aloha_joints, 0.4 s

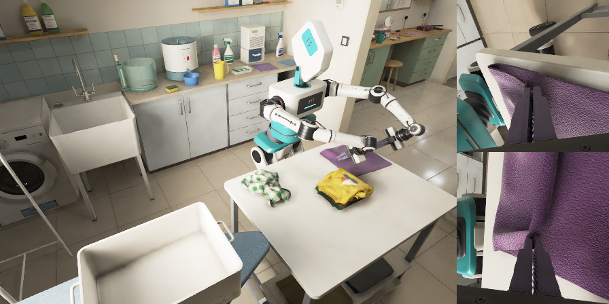R joints 93 8 -105 60 -43 92 -29, 404 12 37, -60 22 -77, 76 -14 -63, 3. L joints 97 26 -124 49 -39 108 -77, 446 242 35, -66 -23 -72, 75 -14 -64, 3. Torso joints 261. Base. Camera 1058 -1193 952, -68 45 -57, 57 82 -3
[1.691, 0.458, -2.173, 0.850, -0.673, 1.884, -1.341, 0.02, 1.617, 0.132, -1.841, 1.053, -0.745, 1.613, -0.505, 0.03, 0.261, 0.000, 0.000, 0.000]

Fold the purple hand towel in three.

[1.649, 0.414, -2.175, 0.739, -0.673, 1.942, -1.379, 0.00, 1.588, 0.085, -1.847, 0.962, -0.743, 1.655, -0.539, 0.00, 0.261, 0.000, 0.000, 0.000]
